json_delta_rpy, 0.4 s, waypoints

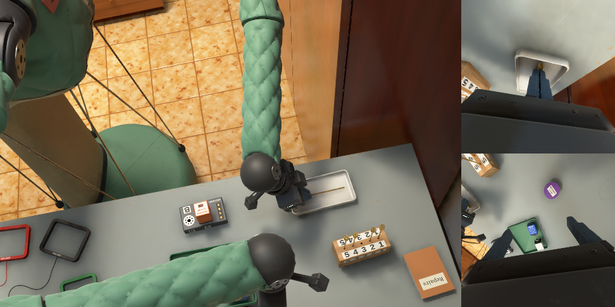R 600 -655 210, 0 0 -100, 0 -100 0, 110. L 677 -375 20, 46 10 -88, -20 98 0, 1. Camera 646 -915 1288, -11 46 -88, 99 -1 -12

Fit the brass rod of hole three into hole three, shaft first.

{"right": {"position": {"x": -0.1, "y": -0.2, "z": -0.1}}, "left": {"position": {"x": 16.9, "y": -12.9, "z": 127.5}, "rotation": {"roll": -18.9, "pitch": 1.4, "yaw": 14.9}, "grip": 0.00}}
